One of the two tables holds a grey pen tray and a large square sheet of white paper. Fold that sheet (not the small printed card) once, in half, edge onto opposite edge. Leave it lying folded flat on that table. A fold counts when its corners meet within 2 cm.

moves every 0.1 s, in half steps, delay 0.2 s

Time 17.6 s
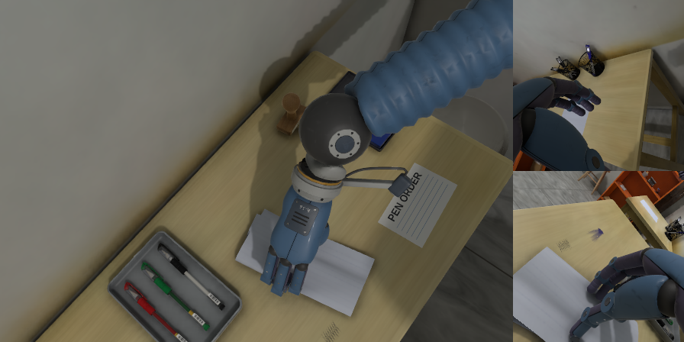C564 R505664290498600496452495412046t514513644i523574642m506574642r489575638e624574354 L427608152500600500600500509116t515527639i523389642m506389642r490388637e493594043

R500508496510500494500t501490499i500505500m500505501r500502500
R501506497509500495500t500494499r500501500
Rt499500500i501505501m500505501
Rt500501500i501503501m500502501
R504508500t500507502i500498501m500499501r500496500
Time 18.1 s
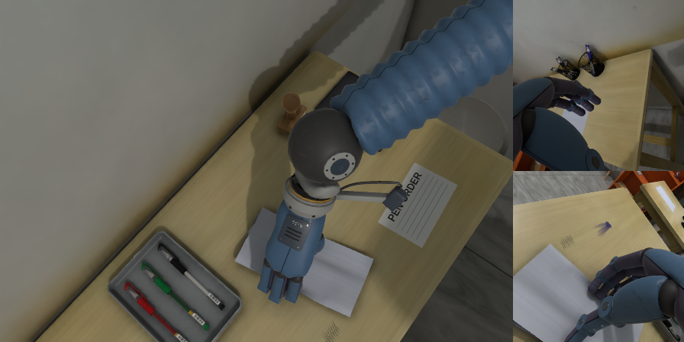C564 R505664290503600505452506412057t515502643i523574641m506574641r489577638e618573355 L427608152500600500600500508116t515527639i523389642m506389642r490388637e493594044

R504506500t500513502i500495500m500497500r500493500
R504504500t500515502i500493500m500497500
R504502500t500508501i500495500m500497500r500495500
R503500501i500496500m500497500r500495500
R503498501t501502500m500498501r500495500
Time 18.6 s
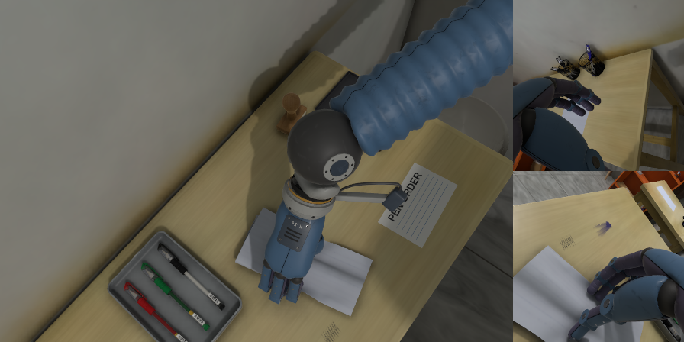C564 R505664290503600505452506412043t514512645i523570641m506571641r489570638e618573355 L427608152500600500600500509116t515527639i523389642m506389642r490388637e493594043

R503494501500500500500t501500500i500499501
R504488499498500501500r500498500
R504478499497500503500i500499500m500499500r500498500
R503468501495500504500i500499500r500498500
R503460501493500503500t500499499
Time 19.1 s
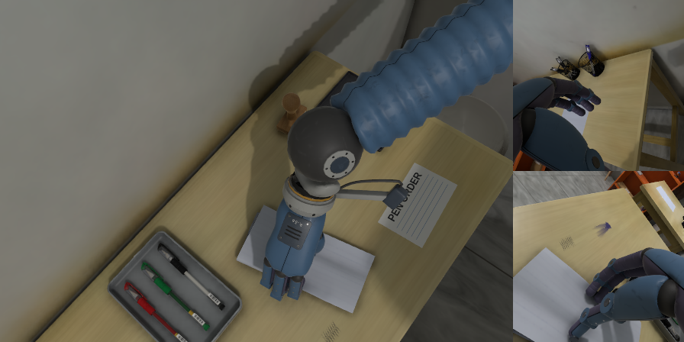C564 R505663290503600505452505412040t515513645i523568642m506568642r490565637e618573355 L427608152500600500600500508116t515527639i523389642m506389642r490388637e493594043

R500464500494492502500t500495499i500504501m500503501r500503501
R497474499496476501500t500481499i501520503m500519503r500519503
R494482496497456499500t500467497i500536502m500534502r500537501
R491484493499438498500t500467495i500537499m500537499r500535500
R486484492499430498500t500477494r500522499
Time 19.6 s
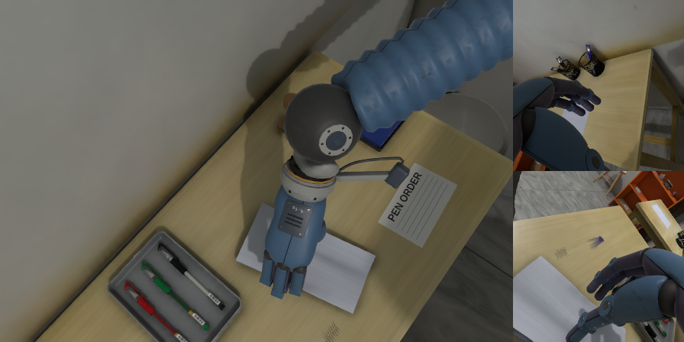C564 R504656290500600500463500407063t515502645i523580644m506579644r489575640e621573355 L427608152500600500600500509116t515527639i523389642m506389642r490388637e493594043

R486486492499426496500m500511498r500515498
R489490494499426496500
R491496493499426498500i500501500
R489500494499426498500
R488504492501426497500
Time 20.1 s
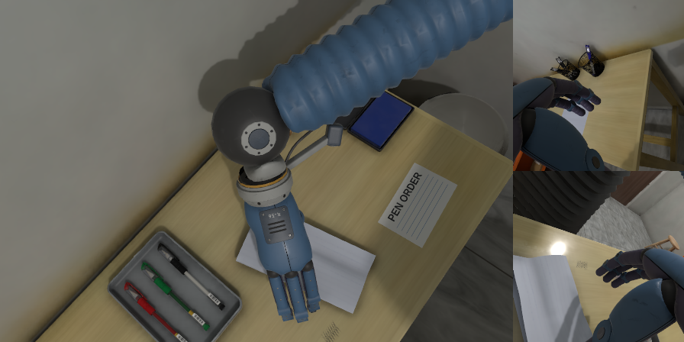C564 R501653289502600499528498404116t515473639i523610642m506611642r489611638e602580358 L427608152500600500600500508116t515527639i523389642m506389642r490388637e493594043

R489506494501434497500
R492506495501450497500
R497504497501468497500
R501500497
R501498497500496500500
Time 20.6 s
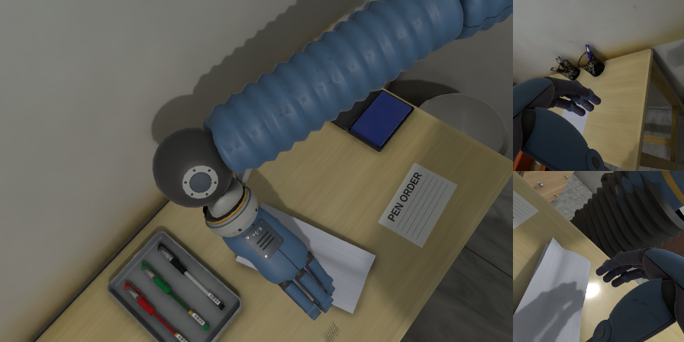C564 R498655287504600500575497434116t515473639i523611642m506611642r489612638e582587357 L427608152500600500600500508116t515527639i523389642m506389642r490388637e493594043

hold
hold
R497500499504490505500
R491502499507478512500
R486502497508474514500
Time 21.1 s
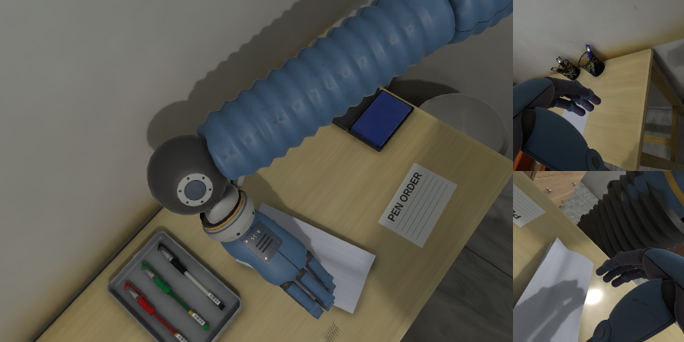C564 R498655287504600500578497438116t515473639i523611642m506611642r489612638e580588357 L427608152500600500600500509116t515527639i523389642m506389642r490388637e493594043

R486502497508474514500
R487502499508474514500
R489504500508476514500
R494510500504484509500
R499518498
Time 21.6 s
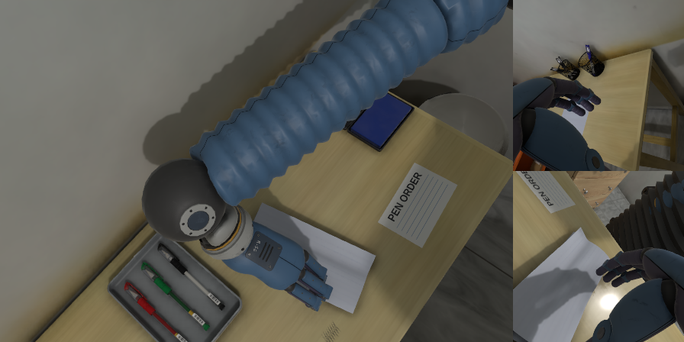C564 R493657288490599506590511459116t515473639i523611642m506611642r489612638e576589356 L427608152500600500600500508116t515527639i523389642m506389642r490388637e493594043

R502518499
R502514499
R502508499
R502504499500502500500
R502502506500508500500
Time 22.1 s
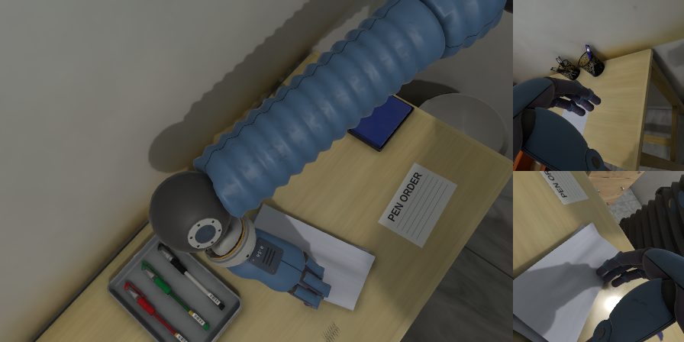C564 R492662288488599506592514463116t515473639i523611642m506611642r489612638e575590356 L427608152500600500600500508116t515527639i523389642m506389642r490388637e493594043

R501502515501516502500
R500500523501528502500
R503500531503536501500m501499501
R505500536503542501500m501498501
R507500540501546504500m501497501
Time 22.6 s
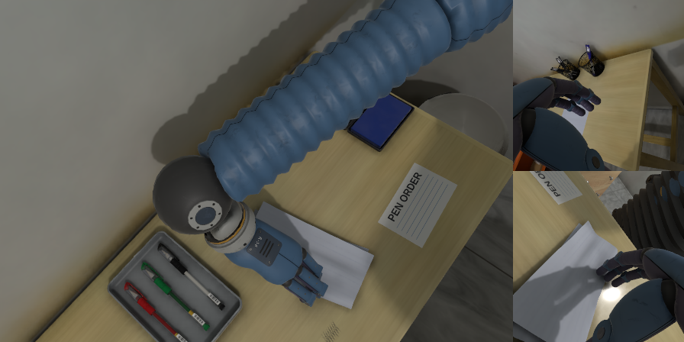C564 R492662291489599507585513449116t515473639i523611642m505613641r489612638e578589356 L427608152500600500600500508116t515527639i523389642m506389642r490388637e493594043

R507500540501548504500e547488505
R509500539503548503500m500496502e547488505
R510500537503550501500m500496502e546490504
R511498534503550503500m500494502
R516502530503548503500m500496501
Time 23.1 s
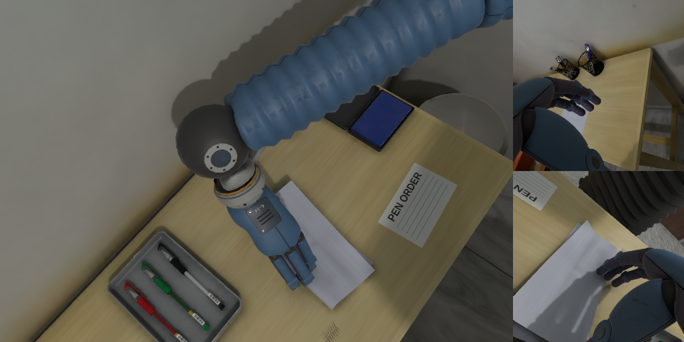C564 R494662302494599511557513419116t515473639i523612642m506613642r489612638e590585357 L427608152500600500600500509116t515527639i523389642m506389642r490388637e493594043

R515500528503548501500
R515500527503550501500m500495502
R514500525503550501500
R515500522503548501500
R515500518503548501500m499496501
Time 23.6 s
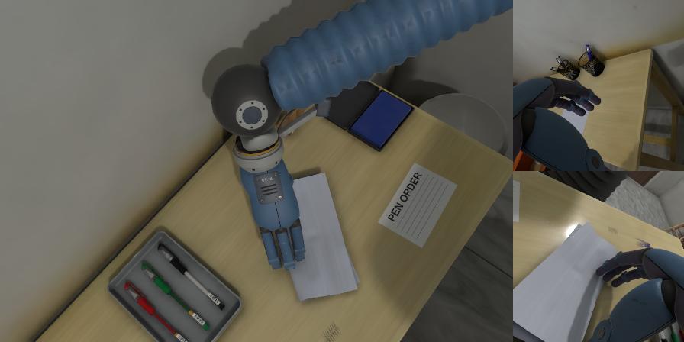C564 R498662310500599513515513402116t515473639i523611642m507611642r489612638e603580357 L427608152500600500600500508116t515527639i523389642m506389642r490388637e493594043

R514500514504546500500
R511500513504540500500e533492496
R508500510503532501500
R507500506503524501500m498498501
hold
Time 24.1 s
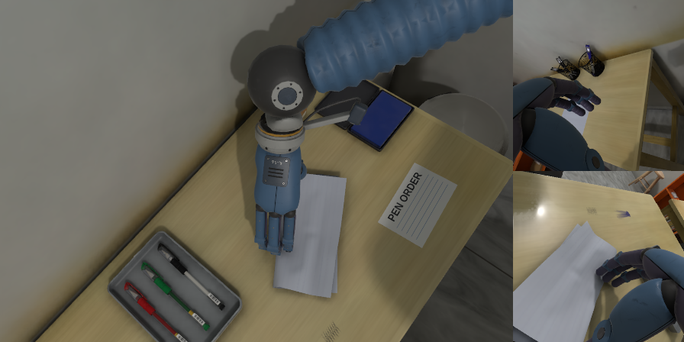C564 R501662314505599512477513404116t515473639i523611642m507610642r489612638e615576356 L427608152500600500600500508116t515527639i523389642m506389642r490388637e493594043

hold
R502496499m499499501
R502492499
R502488499m499500501
R504482499m500501500
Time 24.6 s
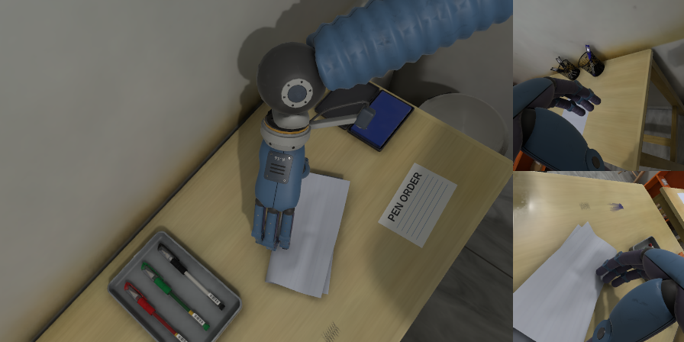C564 R501662314505599512469513406116t515473639i523611642m505609643r489612638e618575356 L427608152500600500600500508116t515527639i523389642m506389642r490388637e493594043

R504470499m500502499
R501460497m501502499
R501454497
R501454497
R502468499
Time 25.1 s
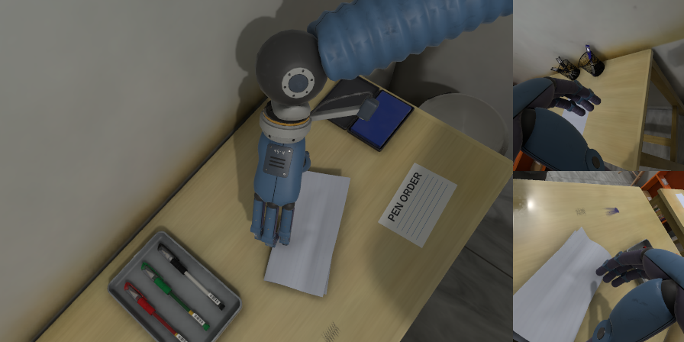C564 R502656314505599513469514406116t515473639i523611642m506611642r489612638e619574355 L427608152500600500600500508116t515527639i523389642m506389642r490388637e493594043

hold
hold
hold
R509494501503486503500t500503501i500497500m500497500r500496500
R518490502507468506500t500506503i500493500m500493500r500493500
R526486505509450507500t500509503i500490500m500490500r500490500e498508501
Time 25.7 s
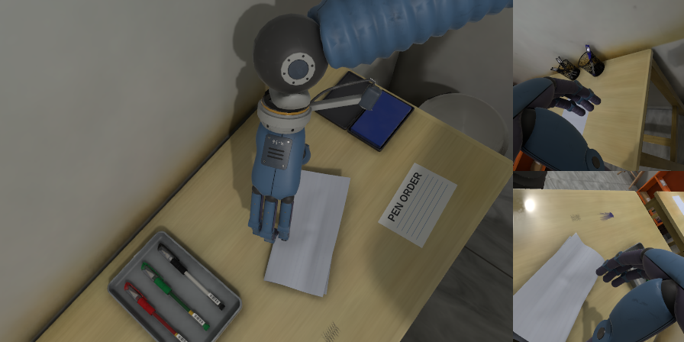C564 R502651315505599513469514406116t515473639i523611642m506611642r489612638e620574355 L427608152500600500600500508116t515527639i523389642m506389642r490388637e493594043

R531486507512438508500t500510502i500490500m500489500r500490500e503508501
R532488511514434509500t500509503i500490500m500489500r500490500e506504500
R532490511514434509500t500509501i500490500m500489500r500490500
R534492510514432509500t500508499i500489500m500490500r500489500
R534492510514432509500i500489500m500490500r500489500
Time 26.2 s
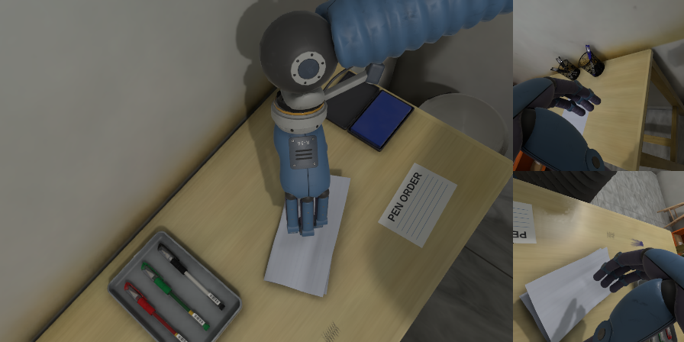C564 R507649317490597521513522403097t515485642i523597642m506597642r490598638e623574355 L427608152500600500600500508116t515527639i523389642m506389642r490388637e493594043

R533496513512434510500t499505499i500496500m500495500r500495500
R534498515512434510500t499506501i500496500m500495500r500496500e528500494
R533500513514432509500t500508499
R531500514514432509500t501505502i500494499m500497499
R531504514514434509500t500495499i500499500m500499500
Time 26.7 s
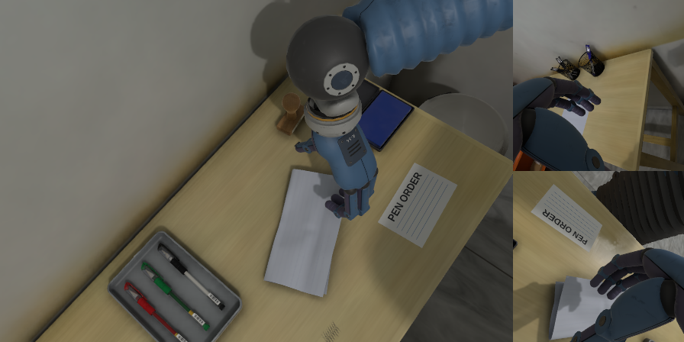C564 R514648321467593519564536432077t514493644i523585642m506584642r490585638e630573353 L427608152500600500600500508116t515527639i523389642m506389642r490388637e493594043

R532506516514434509500t500496498e540490487
R532508516512432510500t500501498m500501500e546494485
R529510514512436510500t500504502i500496500m500498500
R521516509508452510500t500520505i499487498m500493499
R507524502504470509500t500499499i500501500m500501500
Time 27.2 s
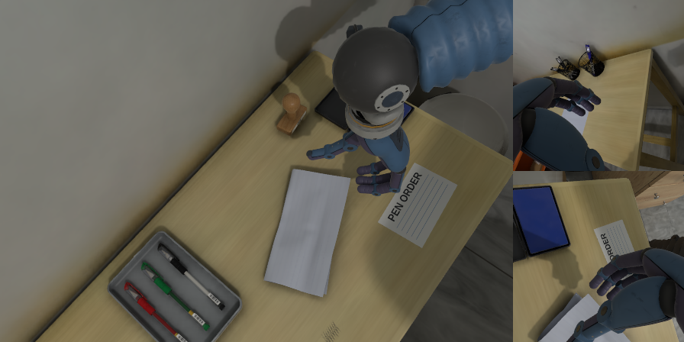C564 R521650324451587504586549487072t515495642i523582642m506582642r490584638e642570349 L427608152500600500600500508116t515527639i523389642m506389642r490388637e493594043

R495524498500484506500t500497497m500503500
R490518495500492504500t500489498i500505500m500503500
R495508498499496503500t500500499i500502500m500501500
R499500498t500502500i500501500
hold
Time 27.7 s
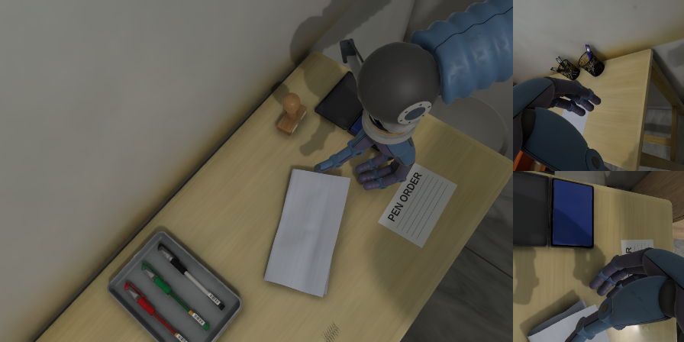C564 R522656325445583492583555512068t515498643i523581642m506582642r490584638e646569347 L427608152500600500600500508116t515527639i523389642m506389642r490388637e493594043

hold
hold
hold
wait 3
R492498490501500502500e483512506
R481502484
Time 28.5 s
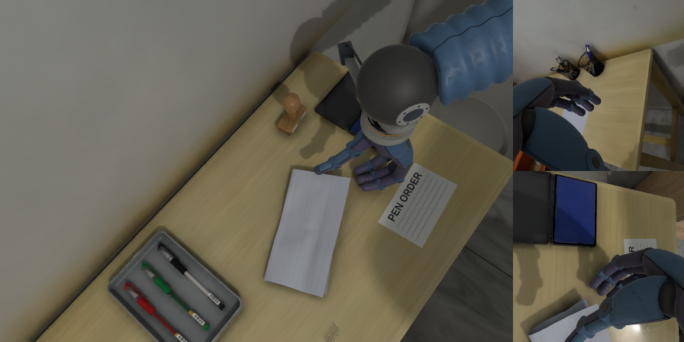C564 R522657325445583492582556512067t515500643i523582642m506582642r490584638e646569347 L427608152500600500600500508116t515527639i523389642m506389642r490388637e493594043

R476504481
R475504486
R480502488
R486500491
R493500492
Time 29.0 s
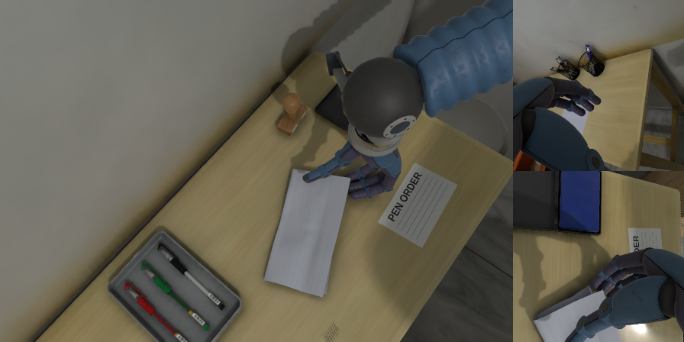C564 R517658322444583492582556512067t515500643i523582642m506582642r490584638e640571350 L427608152500600500600500508116t515527639i523389642m506389642r490388637e493594043

R496502495
hold
R501500497501498497500
R499502498503498490500
R494504496504496481500t500501500i500499500m500499500r500498500
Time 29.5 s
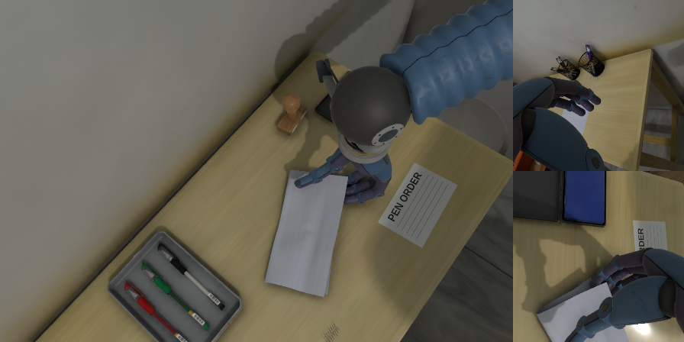C564 R514659320444583492582556512067t515500643i523582642m506582642r490584638e637571351 L427608152500600500600500509116t515527639i523389642m506389642r490388637e493594043

R490504495505496474500t500503501i500499500r500495500
R490506495506496470500t500509502i500496500m500498500r500493500e422522521
R492506497504496473500t500517503i500491499m500495499r500494500
R494504496504496477500t501523502i499488498m500493499r500496500
R497502497504496483500t500494499i500504501m500501501r500503500
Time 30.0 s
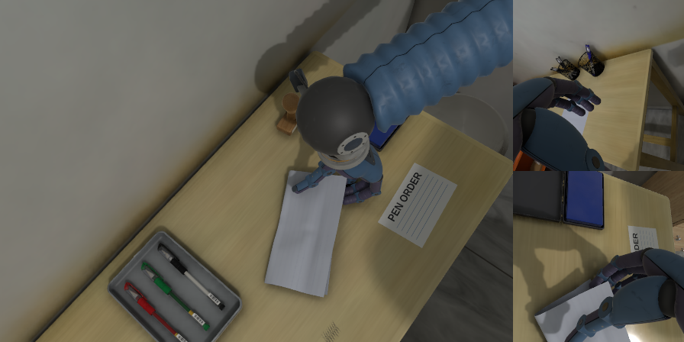C564 R513661320461592493590540516061t515503644i523578642m506580642r490579638e624573354 L427608152500600500600500508116t515527639i523389642m506389642r490388637e493594044

R499498496504498488500t500486497
hold
hold
R502500499t500499500i501505500m500502500
hold
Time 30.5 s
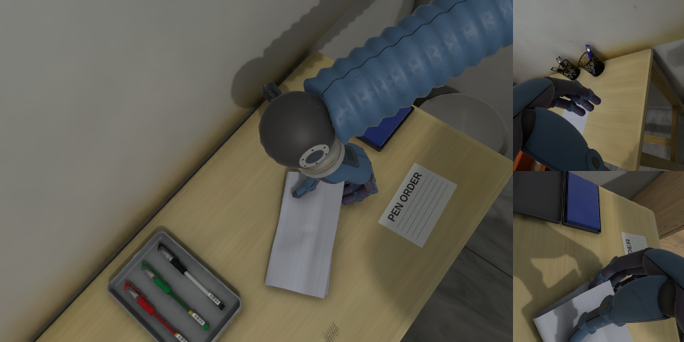C564 R513662319474597495595526520058t515504643i523576642m506579642r490579638e614576356 L427608152500600500600500509116t515527639i523389642m506389642r490388637e493594043

Ri501505500
Ri501505501
hold
Ri500505501
Ri500506501
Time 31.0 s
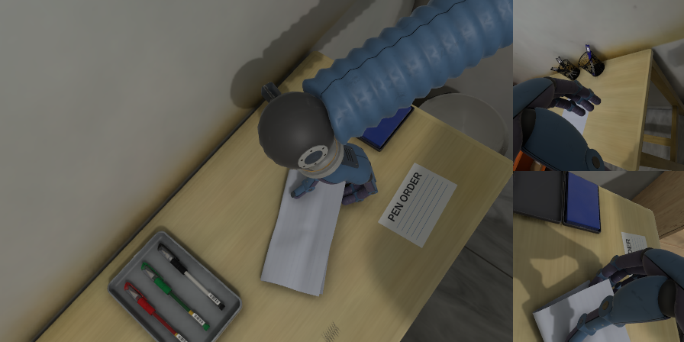C564 R513663319475597495595526520060t515503643i523578642m506580642r490580638e613576356 L427608152500600500600500509116t515527639i523389642m506389642r490388637e493594043

Rm501502501
R502500499498498501500
R503500501494496500500
R501500504487496499500t500498500i501508502m500503501r500502500
R498500505484500493500
R494502502489502487500i501509501
R492506501494504483500t500499499i501510500m500501499r500502500
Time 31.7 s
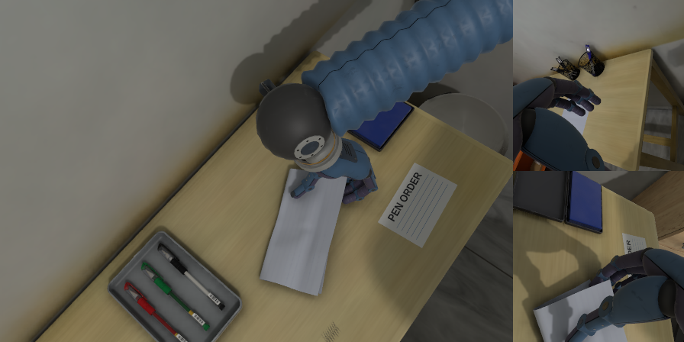C564 R513662320477597489595525520062t515502643i523579642m506581643r490581638e614576356 L427608152500600500600500508116t515527639i523389642m506389642r490388637e493594043

R491508499499506481500m500500499
R493508498502506482500t500499500i500509501m500499499r500501500
R495508498502502484500i500509501
R497508499503500486500
R499506498502502489500t500498499i501510501m500501500r500502500
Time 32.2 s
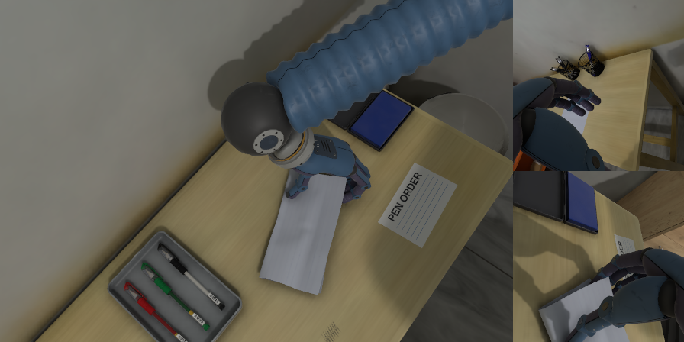C564 R511663320492599487598510516066t515501643i523582642m506582642r490583638e604579357 L427608152500600500600500508116t515527639i523389642m506389642r490388637e493594044

R499506498i501510501m500502500
R500504500499504498500i501510501
R498504501500506500500t500497499i501510501m500503500r500502500
R498504501501508502500i501508501m500501500r500501500
R498504501499506503500t500494499i501510501m500503501r500503500
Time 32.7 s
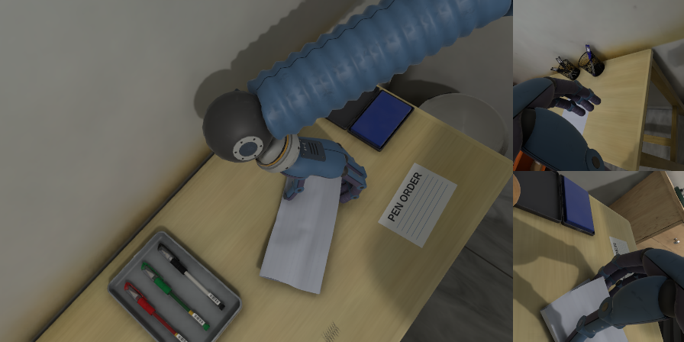C564 R510664320501599488599501514070t515500643i523586642m506584642r489585638e598581358 L427608152500600500600500509116t515527639i523389642m506389642r490388637e493594043

R498504501499506503500t500494498m500503500
Rt501494499i501508500
hold
R504504499499500503500
Rt500504501i500501500m500499500r500498500
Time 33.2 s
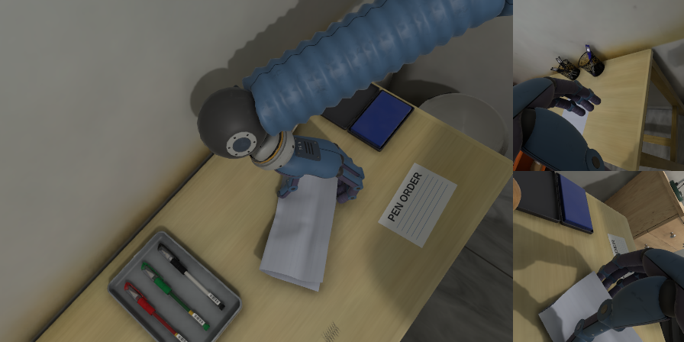C564 R509664320501599488600501509080t515494642i523590642m506588642r489588638e596582358 L427608152500600500600500508116t515527639i523389642m506389642r490388637e493594043

Rt500514504i500494500m500496500r500496500
Rt500524504i499487499m499493499
Rt500525504i499485499m499492499
Rt500515502i500488499m500494499r500496500
Ri500494500m500493500r500493500
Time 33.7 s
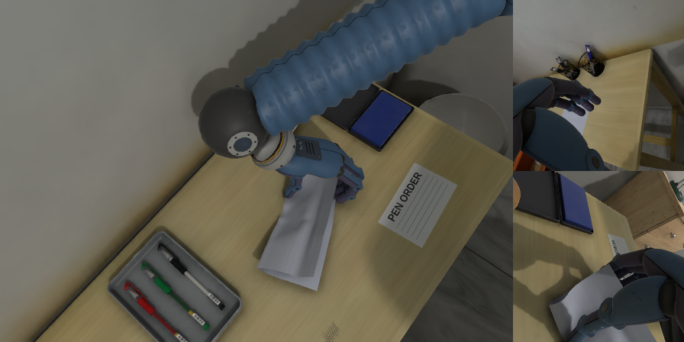C564 R509664320500599488600501509061t514506644i522583642m506582641r489584638e597582358 L427608152500600500600500508116t515527639i523389642m506389642r490388637e493594043

Rt501504500i501498500r500490500
Rt501502500r500492500
Rt501501500i500500501m500498501r500494500
Rr500496500
Rt501500500i500501501
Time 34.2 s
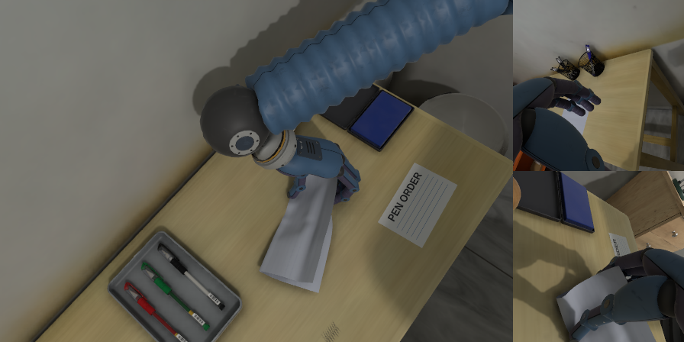C564 R509664320499599488600502509048t514511645i523574641m506574641r490573638e597581358 L427608152500600500600500508116t515527639i523389642m506389642r490388637e493594043

Rm500499500r500498500
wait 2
Rt501500500
hold
R504502499499500503500t501499500r500501500
R504500499498500507500t501497499m500502500r500505500
R506498498499500515500t501496499i501503501m500504500r500507500
R508496499498500522500m500503500
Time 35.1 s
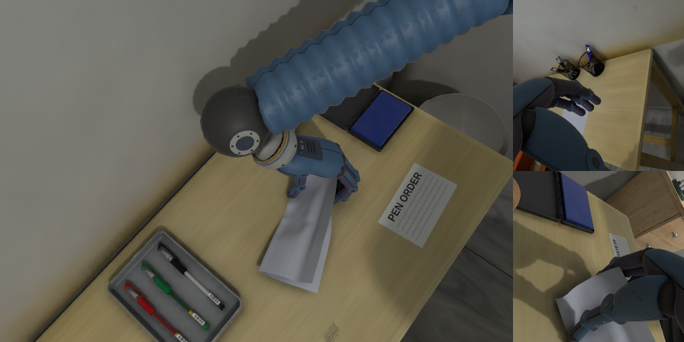C564 R509664320499599488600503510048t514510644i522573641m506573642r490570638e597581358 L427608152500600500600500508116t515527639i523389642m506389642r490388637e493594043

R513494499497500527500t500495499i501506501m500504500r500505500
R511492500497500527500i501507501e554488496
R506494500i500508501
R504496499498500507500t500498500i500508501
Rt500499500i500506501
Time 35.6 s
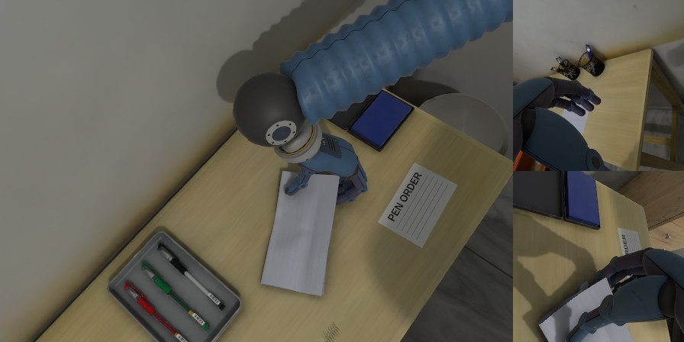C564 R510663320480597487597521510057t515505643i523576642m506578642r490578638e609577357 L427608152500600500600500509116t515527639i523389642m506389642r490388637e493594043

Ri500506501
hold
R502500499499500498500i500507501
R499504498501500487500i500507502
R495508498502500478500t500501500i500503501r500499500
R492508497503502473500r500500499
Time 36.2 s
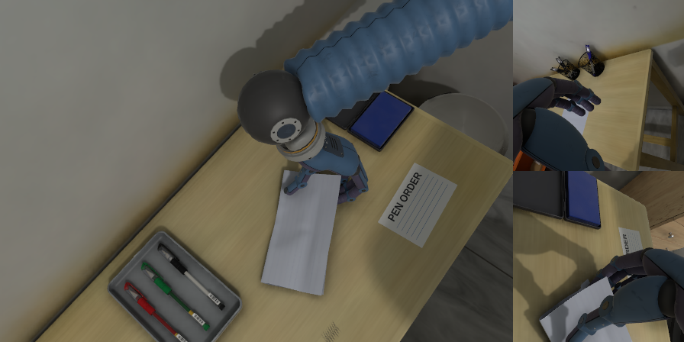C564 R510663320480597486597522510059t515504643i523578642m506579642r490579638e610577357 L427608152500600500600500508116t515527639i523389642m506389642r490388637e493594043

R493508498501502476500i501503501r500500499
R495504498502500478500r500501500
R497498497503500480500
R497496499502500484500
R499496498501500487500t500499500i500498499e467498498 Le498504505
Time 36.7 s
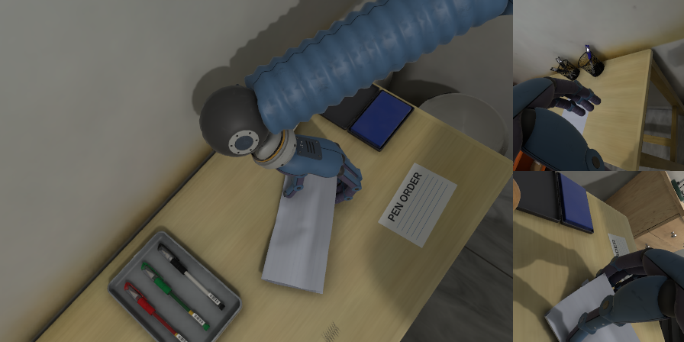C564 R509664320502599488600499510059t515505643i523579643m506579642r489579637e596582358 L427608152500600500600500508116t515527639i523389642m506389642r490388637e493594043

R499496498500500489500t501500500e469490497
R499498498501502491500t501502500i499497499m500498500r500498500
R499500496t500501500i499499500m501500500r500496500e477500496
R499500496t500501500r500494500e487498499
R502502499500500506500t500501500i500499500m500499500r500495500
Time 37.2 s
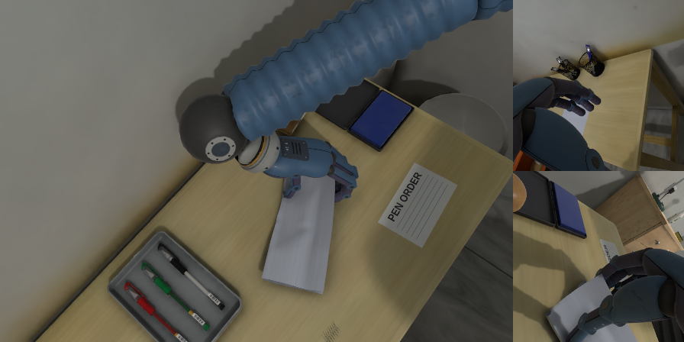C564 R509663320513599489599488509059t515505643i523578642m506578642r489579637e589582357 L427608152500600500600500509116t515527639i523389642m506389642r490388637e493594043

R504504499499500513500
R508506499498500516500
R506506500499502513500t501500500i500499500r500499500
R502504499499502509500r500501500
R499504498499502503500t501498500i500501500m500501500r500505500
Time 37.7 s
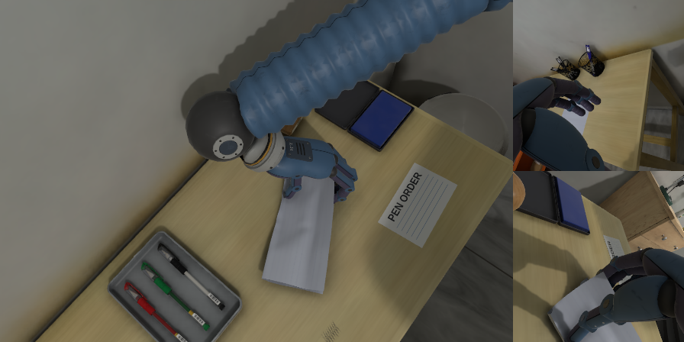C564 R508664320505599488600496509055t515507644i523577642m506577642r490573637e592577357 L427608152500600500600500508116t515527639i523389642m506389642r490388637e493594043

R497504499500504500500t501495499i500503500m500503500r500508500
R496504500500504500500t501497499i500501500m500501500r500505500
R496504500500504500500t501493499i500504500m500504500r500505500
R497502499500504500500t501495499i501502500m500501500r500502500
R500500500500502506500t502491499i501505501m500504500r500504500
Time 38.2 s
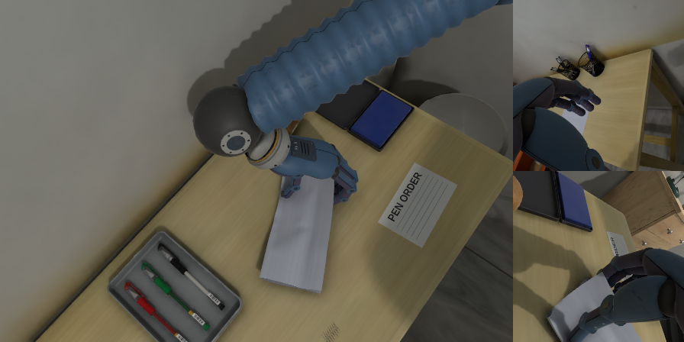C564 R508664320501599488600500506058t514506643i523579642m506579642r489579637e593576357 L427608152500600500600500508116t515527639i523389642m506389642r490388637e493594044

R502498499501502513500t502495499i501503501m500501500r500501500
R504494500499502520500t501493499i501506501m500504500r500504500
R506492500499502524500t499499500i501506501
R506492500499500526500t499498499i501509501m500505500r500505500
R506492500499500524500i501509501
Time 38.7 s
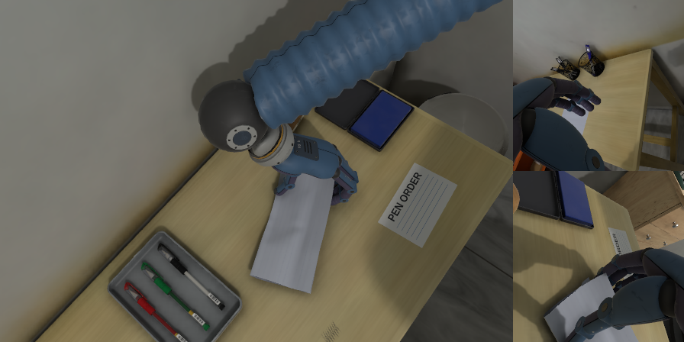C564 R507664321493599488600507503069t516498642i523582642m506582642r489583637e597573357 L427608152500600500600500508116t515527639i523389642m506389642r490388637e493594043

R504494500498500516500t500499500
Ri501508501
hold
hold
R506500498t500501500i500501500m500498500r500498500
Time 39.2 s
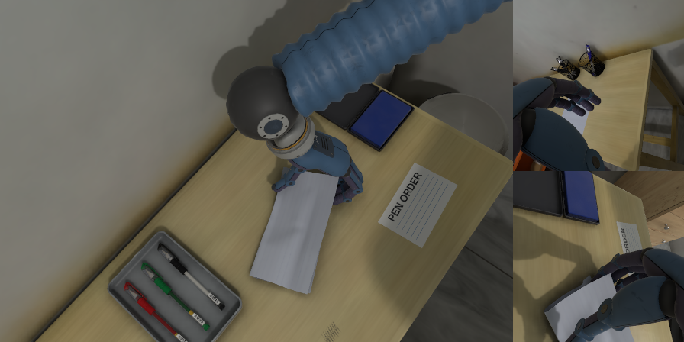C564 R507662321479597487598522503076t515496642i523586642m506587642r489588637e605566356 L427608152500600500600500509116t515527639i523389642m506389642r490388637e493594043

R508500499500500504500t500503501i500498500m500499500r500496500
R511500500500500506500t500517503i499491499m500495499r500494500
R510500498500500506500t500525504i499487499m500492499r500494500
R508500499500500506500t501535503i499480497m500488498r500494500
R508498499t502535500i499479496m500485498r500493500
